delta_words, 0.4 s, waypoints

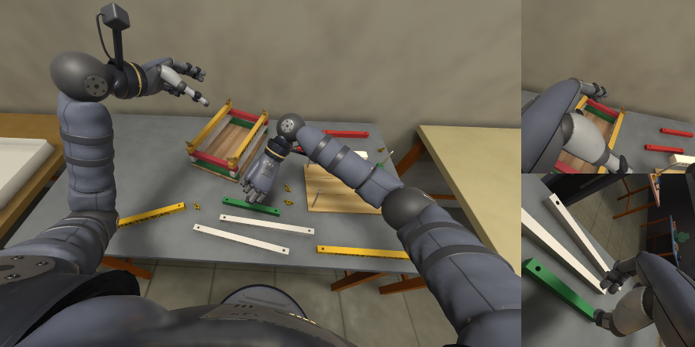R -20 521 308, -42 90 12, -27 0 -96, 29, tips 15 25 124, 24 69 125, 7 69 125, -10 40 66, -21 39 60. L -140 264 446, 78 58 21, 25 1 -97, 96, tips 15 12 123, 23 -106 124, 6 -106 125, -10 -40 67, -22 -39 60. Base. Camera 625, 0 81 59, 100 0 0

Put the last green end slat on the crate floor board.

R left 11 down 49 near 1 ccw 2 close 1t500500500i500500500m500500500r500500499l500500500 L right 1 tipaway 0t500500500i499500500m500500500r500499500l500499501 B500500500
